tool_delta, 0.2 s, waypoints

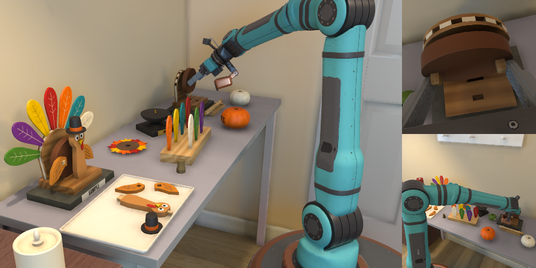R -14 427 1652, -66 70 26, 36 0 93, 87. Base. Camera 556, 1 37 93, 100 -2 0

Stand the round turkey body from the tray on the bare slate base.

R495501507499499501490 B500500500
